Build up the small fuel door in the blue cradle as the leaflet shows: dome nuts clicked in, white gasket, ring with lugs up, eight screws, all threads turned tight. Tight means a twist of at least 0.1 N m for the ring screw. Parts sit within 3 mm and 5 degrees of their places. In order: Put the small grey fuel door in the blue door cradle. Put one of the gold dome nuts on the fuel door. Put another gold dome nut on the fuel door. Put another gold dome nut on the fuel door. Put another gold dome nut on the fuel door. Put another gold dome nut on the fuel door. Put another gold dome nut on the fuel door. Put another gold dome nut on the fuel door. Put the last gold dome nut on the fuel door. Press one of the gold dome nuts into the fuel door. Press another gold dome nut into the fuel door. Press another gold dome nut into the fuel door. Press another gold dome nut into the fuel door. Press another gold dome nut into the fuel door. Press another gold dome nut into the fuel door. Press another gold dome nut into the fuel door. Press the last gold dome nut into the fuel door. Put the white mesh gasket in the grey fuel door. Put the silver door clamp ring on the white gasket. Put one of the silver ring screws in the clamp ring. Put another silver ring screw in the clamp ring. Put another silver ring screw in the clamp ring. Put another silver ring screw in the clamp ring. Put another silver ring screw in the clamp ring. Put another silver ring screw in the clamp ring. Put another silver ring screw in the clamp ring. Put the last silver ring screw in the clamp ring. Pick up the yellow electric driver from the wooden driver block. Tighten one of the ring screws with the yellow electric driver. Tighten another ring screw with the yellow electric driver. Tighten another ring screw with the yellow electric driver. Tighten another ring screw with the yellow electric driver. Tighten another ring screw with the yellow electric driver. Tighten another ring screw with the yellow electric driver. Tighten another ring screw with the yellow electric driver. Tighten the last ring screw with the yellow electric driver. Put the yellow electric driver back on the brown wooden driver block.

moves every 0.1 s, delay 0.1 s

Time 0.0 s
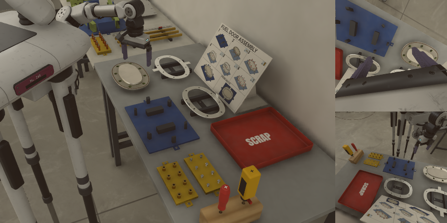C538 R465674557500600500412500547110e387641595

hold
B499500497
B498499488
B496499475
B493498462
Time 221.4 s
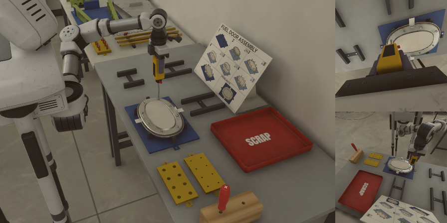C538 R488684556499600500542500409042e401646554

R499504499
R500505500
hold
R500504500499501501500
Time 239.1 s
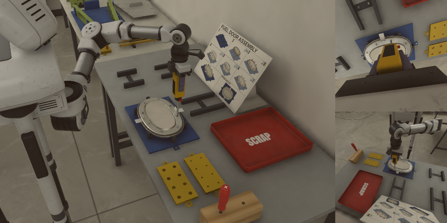C538 R509685525500600500538500407042e425641551

hold
hold
hold
hold
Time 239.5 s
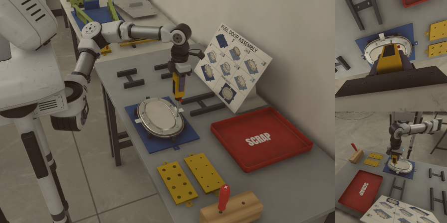C538 R509685525499600500538500407042e425641551

R500499500500500500500
hold
hold
hold
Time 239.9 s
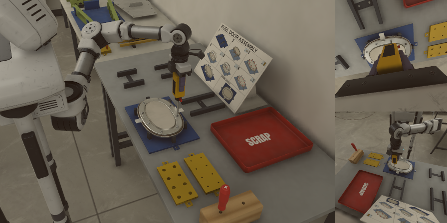C538 R509685525499600500540500408042e425640551

hold
R500499500500500500500e502504502
R500499500500497500500e503507503
R500496500500496500500e503507503
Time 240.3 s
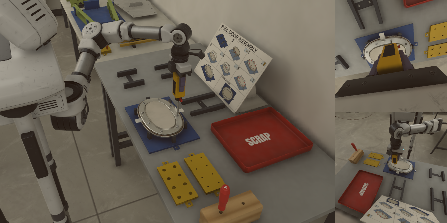C538 R509685525499600500541500409042e426642552

R500494500e503506502
R500492500e502502500
R500492498
R500494490
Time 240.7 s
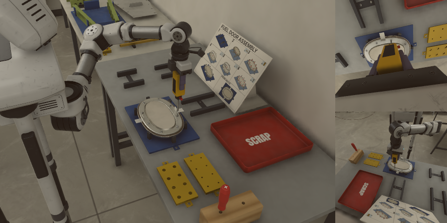C538 R510683525499600500543500410042e427643552

R499497480
R499499469
R499500462500501500500
R499500465
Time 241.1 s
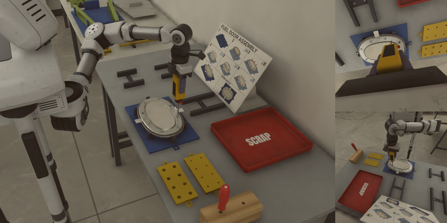C538 R509682513499600500543500410042e430640550

R499499475
R499499487
R499499496499501500500
R500499500
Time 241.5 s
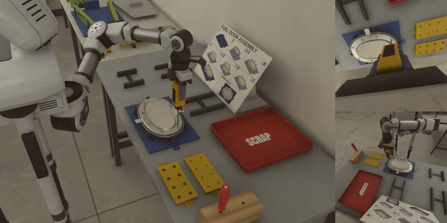C538 R509682506499600500542500409042e432639549

hold
hold
R500501500
R500503500
R500504500
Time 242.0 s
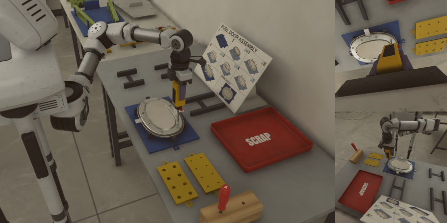C538 R509683506499600499542500409042e432640549

R500504500
R499504500
R500504500500501500500
R500505500
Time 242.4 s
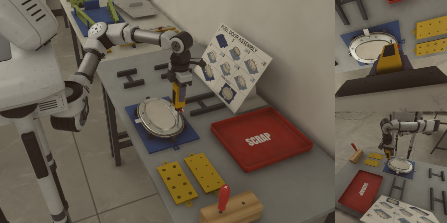C538 R509684506499600500542500409042e432640549

hold
R500504500
hold
hold
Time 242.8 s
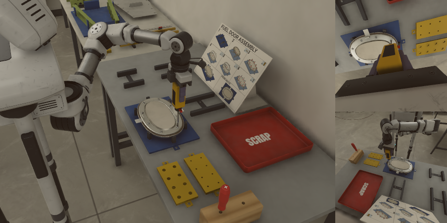C538 R509684506499600500541500409042e432640549

hold
hold
R500504500500501500500
hold
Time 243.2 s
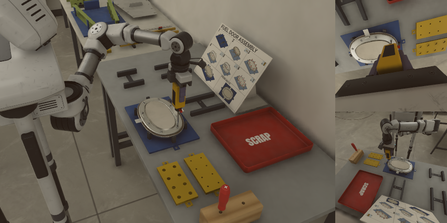C538 R509684506499600500541500409042e432640549

hold
hold
hold
R500504501
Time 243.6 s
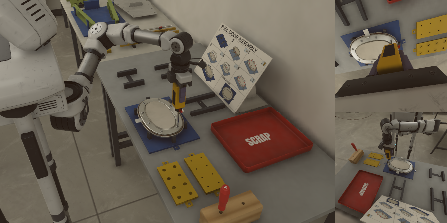C538 R509684506499600500540500409042e432640549

R500504501500501500500
hold
hold
R500504500
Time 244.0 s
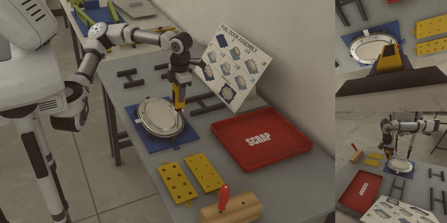C538 R509685506499600500540500408042e432640549

hold
R500504500500501501500
hold
hold
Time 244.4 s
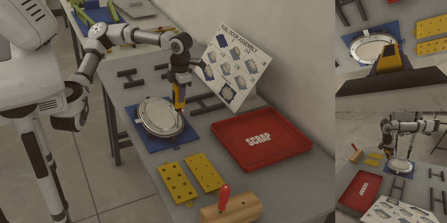C538 R509685506499600500539500408042e433640549

hold
R500504501
hold
hold
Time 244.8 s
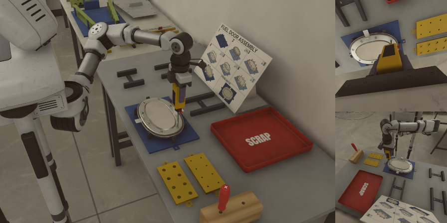C538 R509685506499600500539500408042e433641549

R499504500500501500500
hold
hold
R500504501
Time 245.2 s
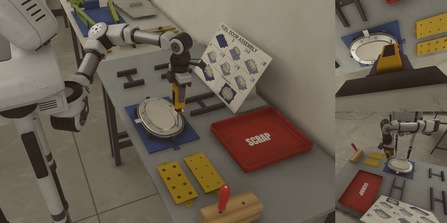C538 R509685506500600500538500408042e432641549

hold
R500504500
R500504500
R500504500500501501500
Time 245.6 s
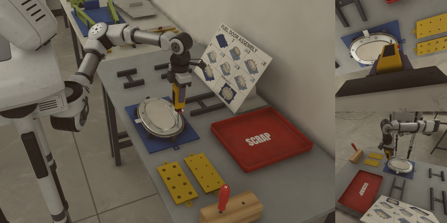C538 R509685506499600500538500408042e433641549

hold
hold
hold
R500504501500501500500
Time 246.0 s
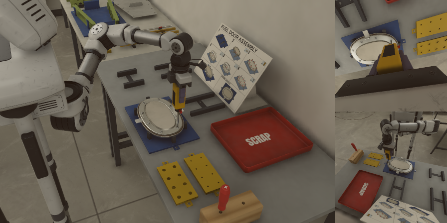C538 R509685506499600500538500407042e433641549

hold
hold
hold
hold
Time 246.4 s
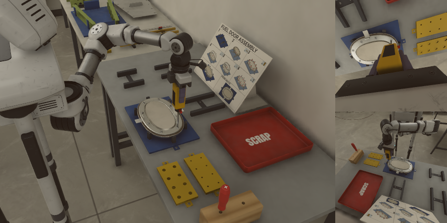C538 R509685506499600500538500407042e433641549

R500499500500500500500
hold
hold
hold
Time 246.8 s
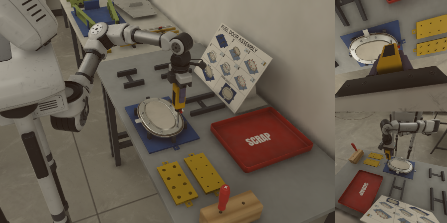C538 R509685506499600500540500408042e433640549

hold
R500499500500500500500e502504502
R500499500500497500500e503507503
R500496500500497500500e504507502
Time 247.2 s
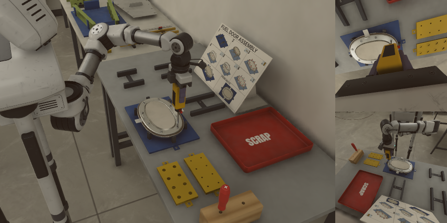C538 R509685506499600500541500409042e433642550

R500494500500497500500e503507502
R500491500
R500490500
R501484498
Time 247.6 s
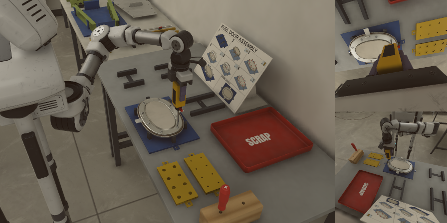C538 R509682506499600500544500410042e434643550

R503479493
R511481478
R519486462
R524492453e539491478
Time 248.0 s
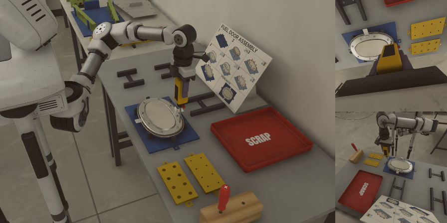C538 R514675497499600500544500410042e442638545

R525496450e547504478
R524498450500501500500e546507476
R525499450
R525498450
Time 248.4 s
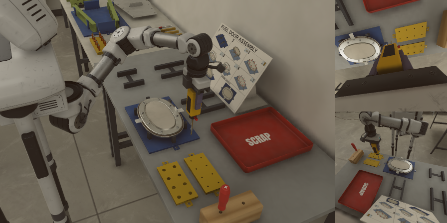C538 R525674476498600500543501410042e461638533

R525497450499501499500
R525498450
R525498450
R525498450
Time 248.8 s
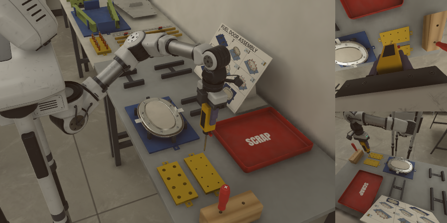C538 R536673454499600500542500409042e475636516

R525497451
R525498451500501500500
R525498450
R525498450
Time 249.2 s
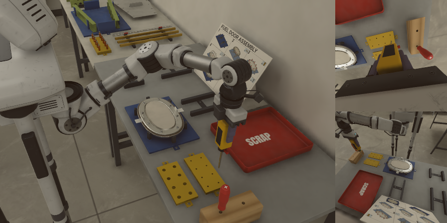C538 R547673433498600500541501409042e487637495

R525498451
R525498452500501499500
R524499455
R517505467
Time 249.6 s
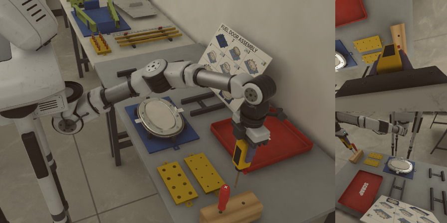C538 R558672413498600500541501409042e492641467

R509509482
R505507495
R502502500
hold
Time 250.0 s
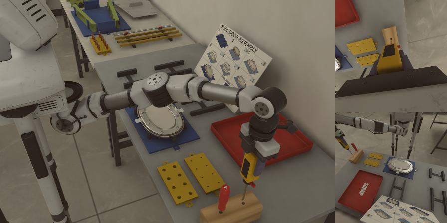C538 R560675408499600500541500409042e493643460

hold
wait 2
R500498501
hold
hold
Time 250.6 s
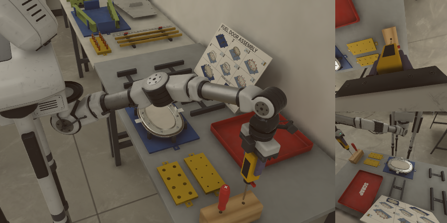C538 R560675408499600500541500409042e493643460

hold
R501505500
R502510500
R502511501
R501509501
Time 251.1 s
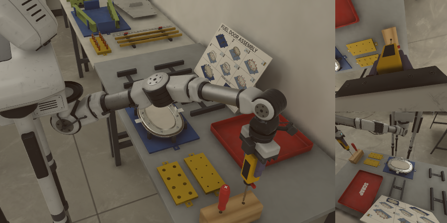C538 R561678408499600500541500409042e493645461

R500507500
R500507500
R500509500
R500512500
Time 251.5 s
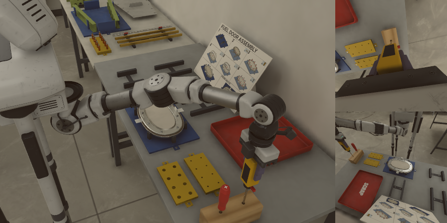C538 R561682408499600500541500409042e494646463

R500517500
R500521500
R499522500
R499520500
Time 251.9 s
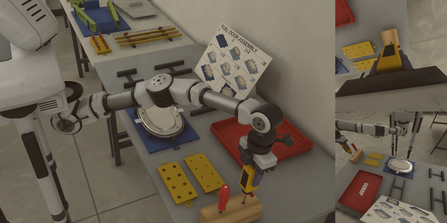C538 R561690408499600500541501409042e496650467

R500514500
R500509500500500500518
R500504500
hold
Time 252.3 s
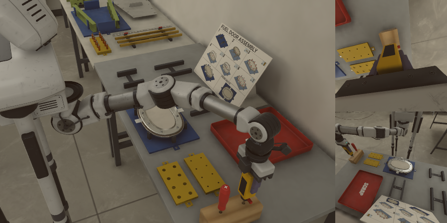C538 R561696408499600500541500409042e496651468

hold
hold
hold
hold
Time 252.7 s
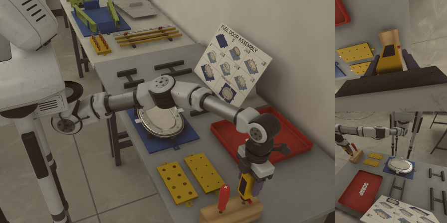C538 R561696408499600500541500409060e496652468

hold
R500489500
R499477500
R499462500
R498453501500500500540
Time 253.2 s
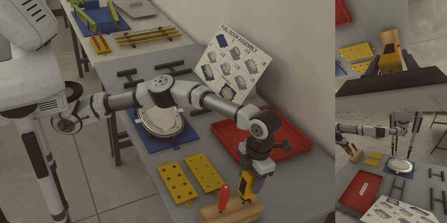C538 R561690408499600500541500409060e495648466

R490452506500500500540
R479459511500500500540
R467471519500500500540
R459481523500500500540
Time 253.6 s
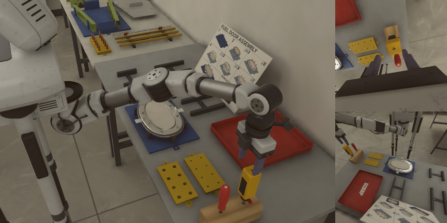C538 R555671411499600500541500409073e491638472

R464489520500500500530
R474493513
R487497506
hold
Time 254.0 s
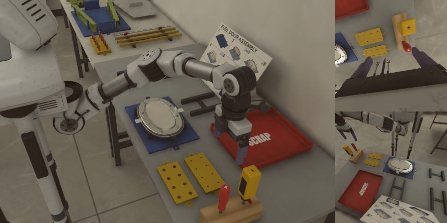C538 R541666418500600500541500409110e487634485

hold
R500501500500500501500
hold
R500500500
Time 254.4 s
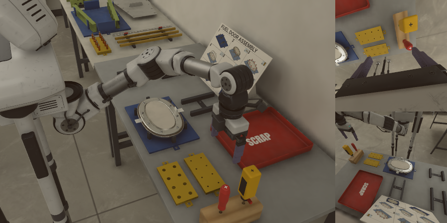C538 R541666419499600500541500409110e487634485

hold
hold
hold
hold
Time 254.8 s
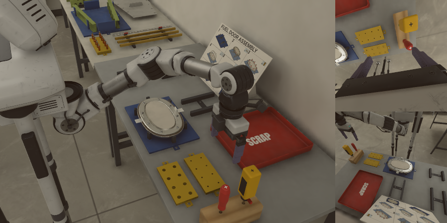C538 R541666419499600500541500409110e487634485

hold
hold
hold
hold
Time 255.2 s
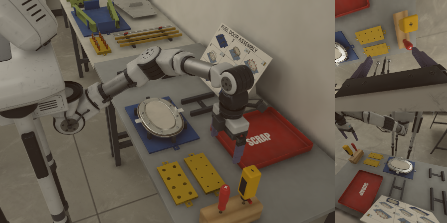C538 R541666419499600500541500409110e487634485

done
